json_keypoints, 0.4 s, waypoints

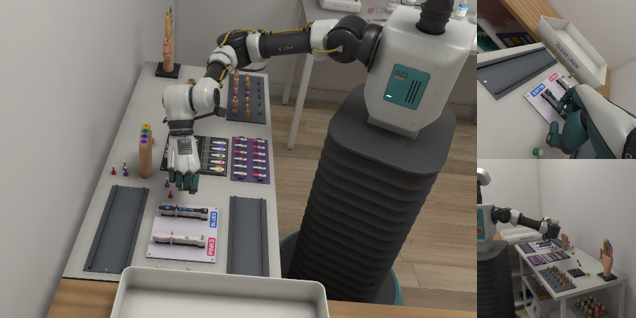R 442 -396 61, 0 0 -100, 74 68 0, 11, tips 18 28 107, 18 65 108, 7 43 74, -9 40 66, -22 39 60. Base. Camera 1176 48 854, -72 -31 -63, -47 87 11
{"arm": {"points": [441.9, -395.5, 180.7, 430.3, -406.2, 60.8, 453.3, -385.2, 60.7], "thumb": [17.6, 28.2, 106.6], "index": [17.9, 65.2, 108.2], "middle": [6.6, 43.4, 74.0], "ring": [-9.5, 39.7, 65.8], "little": [-21.5, 39.3, 59.7]}, "base": [0.0, 0.0, 0.000]}

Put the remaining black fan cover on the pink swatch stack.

{"arm": {"points": [443.0, -395.4, 180.4, 431.3, -406.0, 60.5, 454.4, -384.9, 60.4], "thumb": [17.6, 28.3, 106.6], "index": [17.9, 65.3, 108.2], "middle": [6.6, 43.4, 73.8], "ring": [-9.5, 39.8, 66.0], "little": [-20.6, 39.3, 59.3]}, "base": [-3.7, -2.3, -0.003]}
